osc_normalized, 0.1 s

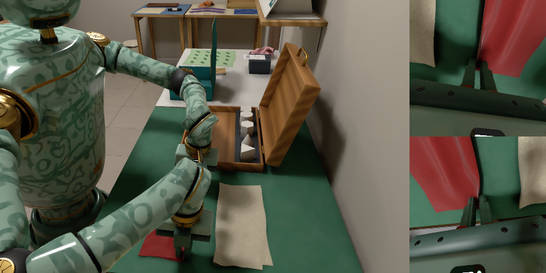R 479 -277 794, -9 -1 -100, 100 0 -9, 9. L 477 -62 794, -10 -1 -100, -100 0 10, 11. Base. Camera 571 -647 1360, -9 82 -56, 100 10 -1

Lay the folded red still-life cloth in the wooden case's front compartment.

[-0.016, -0.001, 0.009, -0.002, 0.008, 0.002, 0.92, -0.016, -0.001, 0.003, 0.000, 0.000, 0.000, 0.90, 0.002, 0.000, 0.000]
